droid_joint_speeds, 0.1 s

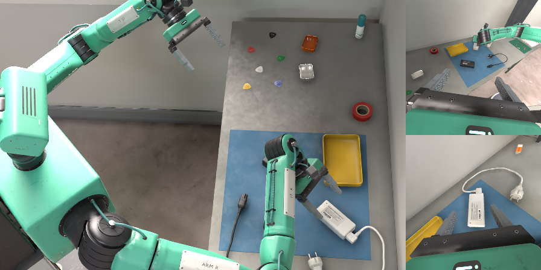R joints 60 49 -66 99 27 -116 -66, 626 -437 81, 17 -72 -67, -98 -20 -4, 82. L joints 61 28 -35 100 -85 80 -25, 609 45 304, 7 -84 -54, -100 -9 1, 110. Torso joints 584. Camera 10 -875 1627, 27 46 -85, 77 -63 -9

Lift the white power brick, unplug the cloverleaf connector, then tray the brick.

[0.80, -0.15, -1.16, -0.27, 0.71, 0.00, 0.81, 0.25, 0.02, -0.01, 0.00, 0.00, 0.00, 0.01, 0.02, 0.00, -0.010]
